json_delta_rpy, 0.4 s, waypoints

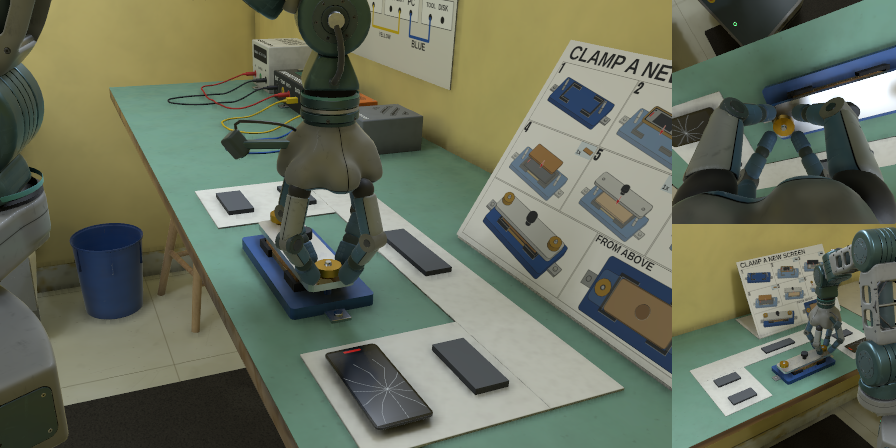R 436 -128 55, 0 -1 -100, 100 4 0, 36, tips 0 -27 157, 28 0 157, 0 28 157, -28 0 158. Base. Camera -73 -592 387, 69 61 -39, 67 -74 2

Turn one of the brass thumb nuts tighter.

{"arm": {"position": {"x": 0.2, "y": -0.2, "z": 0.3}, "rotation": {"roll": -0.1, "pitch": -0.1, "yaw": -1.8}, "grip": 0.16, "thumb": {"thumb_x": 0.0, "thumb_y": 5.2, "thumb_z": 0.0}, "index": {"index_x": -4.1, "index_y": 0.0, "index_z": 0.0}, "middle": {"middle_x": 0.0, "middle_y": -5.9, "middle_z": 0.0}, "ring": {"ring_x": 7.2, "ring_y": 0.0, "ring_z": 0.0}}}
